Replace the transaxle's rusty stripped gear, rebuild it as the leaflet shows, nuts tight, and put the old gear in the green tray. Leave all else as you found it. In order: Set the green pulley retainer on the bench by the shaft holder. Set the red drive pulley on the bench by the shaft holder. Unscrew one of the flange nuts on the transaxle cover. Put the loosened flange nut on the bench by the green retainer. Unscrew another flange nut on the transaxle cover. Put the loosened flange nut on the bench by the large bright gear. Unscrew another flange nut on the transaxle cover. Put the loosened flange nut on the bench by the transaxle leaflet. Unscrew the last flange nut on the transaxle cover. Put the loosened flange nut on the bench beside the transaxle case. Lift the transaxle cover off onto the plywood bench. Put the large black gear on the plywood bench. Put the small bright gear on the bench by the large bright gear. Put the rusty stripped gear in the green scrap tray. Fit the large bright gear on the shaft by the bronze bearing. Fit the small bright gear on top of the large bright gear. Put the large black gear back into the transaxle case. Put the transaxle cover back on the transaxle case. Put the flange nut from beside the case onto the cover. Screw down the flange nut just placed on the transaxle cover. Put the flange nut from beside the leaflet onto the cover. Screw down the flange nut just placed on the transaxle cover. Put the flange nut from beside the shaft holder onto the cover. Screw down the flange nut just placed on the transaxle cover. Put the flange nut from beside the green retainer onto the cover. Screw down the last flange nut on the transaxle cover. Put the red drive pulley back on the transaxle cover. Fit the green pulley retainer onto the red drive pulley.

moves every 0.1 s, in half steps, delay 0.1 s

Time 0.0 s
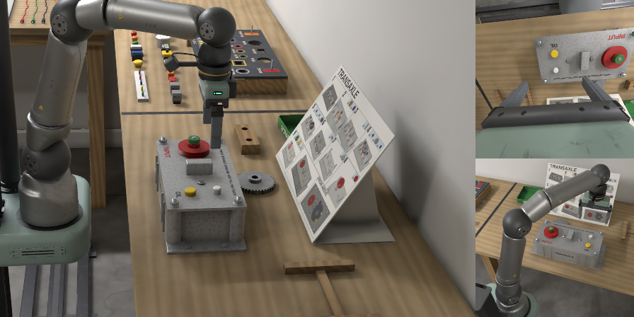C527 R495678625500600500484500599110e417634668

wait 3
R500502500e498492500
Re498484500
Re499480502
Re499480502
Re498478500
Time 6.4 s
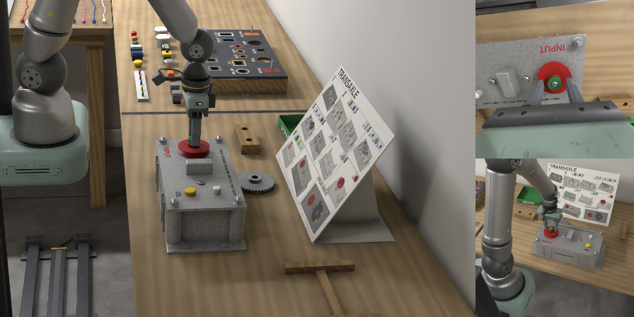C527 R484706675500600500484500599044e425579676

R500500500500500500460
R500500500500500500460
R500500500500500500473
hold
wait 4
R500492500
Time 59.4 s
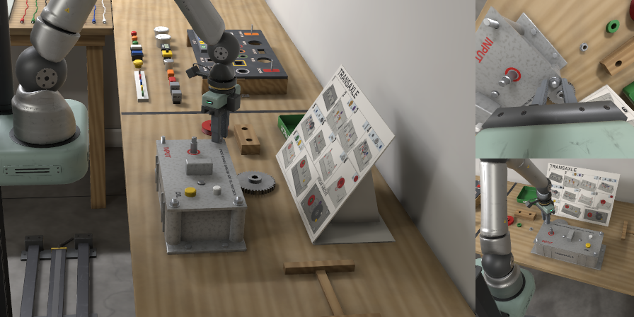C527 R499712691500600500557500582027e439586698

R500502500500614500500
R500500500500614500500
R500500500500612500500
R500500500500612500500
R500500500500614500500
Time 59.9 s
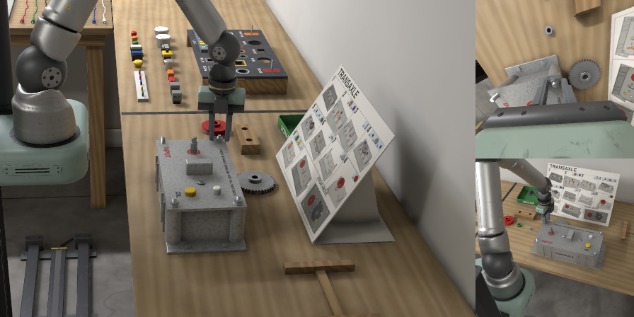C527 R499713691500600500599500488027e439589707

R498500500500612500500e497516546
R500500500500604498500
R500500500500564498500
R500500498500522500500
hold
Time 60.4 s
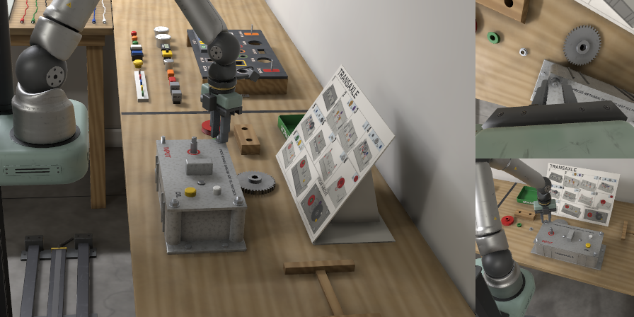C527 R499713691500600500558500418027e438593717

hold
R500500500500498500473
hold
hold
hold
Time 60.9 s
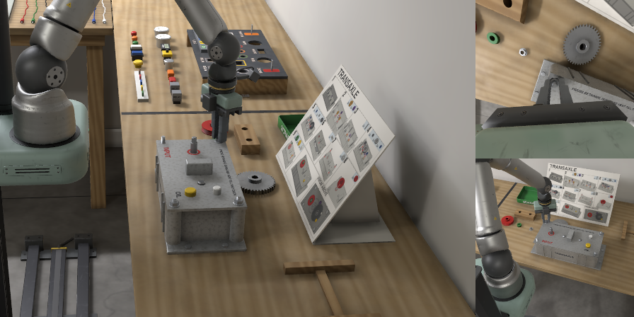C527 R499713691500600500558500418016e438593717

R500500500500492500500
R500500500500452500500
R500500500500410500500
R500500500500390500500
R500500500500386500500
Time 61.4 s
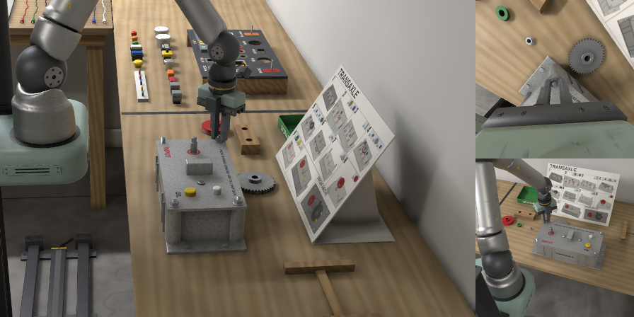C527 R499712690500600500583500444016e438591713

R500500500500388500500
R500500502500386500500
R500500502500386500500
R500500502500386500500
R500500502500388500500
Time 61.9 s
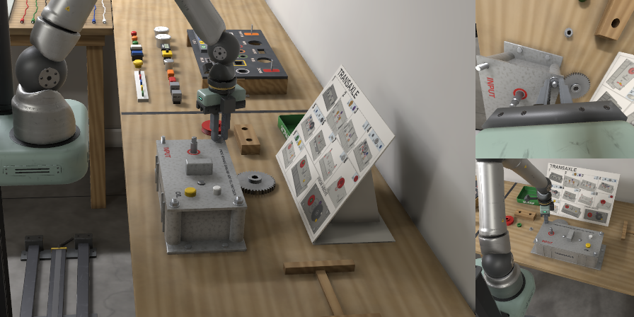C527 R499712690500600500582500557016e439587702

R500500502500388500500
R500500502500388500500
R500500502500386500500
R500500502500386500500
R500500502500386500500
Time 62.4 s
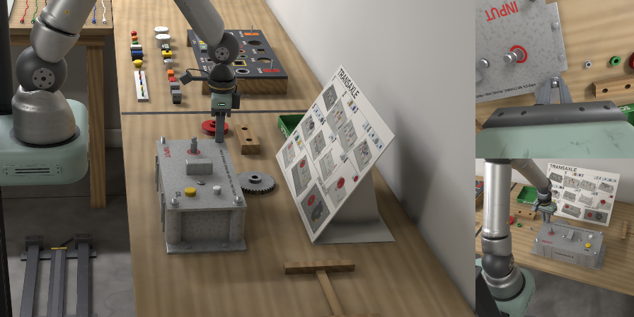C527 R499712690500600500487500599016e439586693

R500500502500386500500
R500500502500388500500e501500481
R500500502500388500500
R500500502500386500500
R500500502500386500500
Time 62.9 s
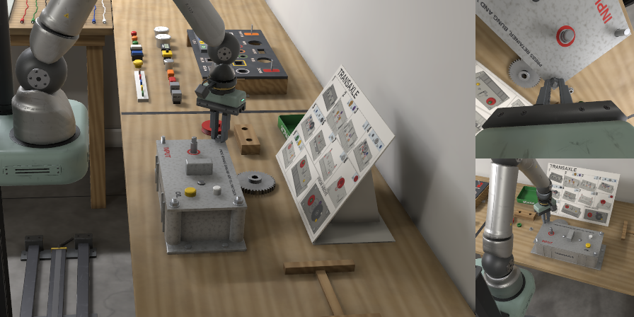C527 R499712690500600500411500545016e440586686

R500500502500388500500
R500500502500388500500
R500500502500386500500
R500500502500386500500
R500500502500396500511
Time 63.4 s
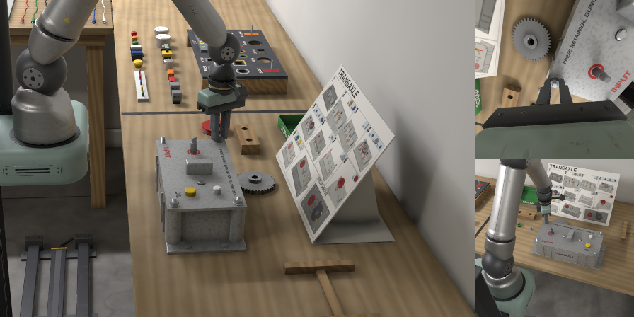C527 R499712690499600500419500441016e441586678

R500500502500436500500
R500500500500478500500
hold
R500500498500510500500
R500500498500550500500
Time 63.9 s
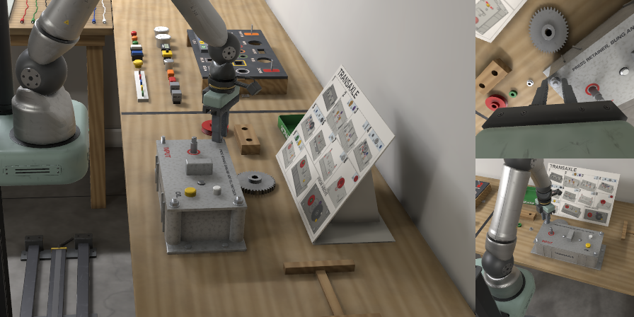C527 R499712691499600500458500409027e441586674

R500500500500592500500
R500500502500610500500
R500500500500612500500
R500500500500612500500
R500500500500614500500
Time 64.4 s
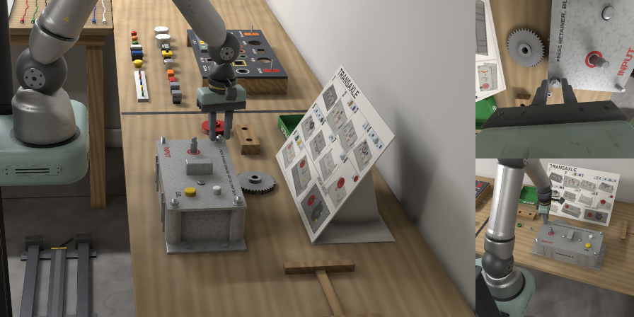C527 R499712691500600500403500477027e440586680

R500500500500614500500
R500500500500612500500
R500500500500612500500
R500502500500614500500e498500533
R500502500500614500500
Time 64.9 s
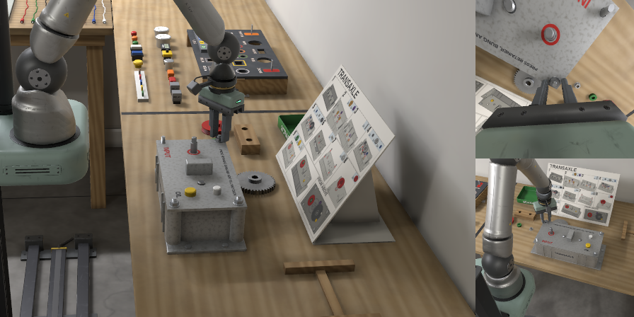C527 R499712691500600500435500576027e439585687

R500500500500612500500
R500500498500612500500
R500500500500612500500
R500500500500614500500
R500500500500614500500
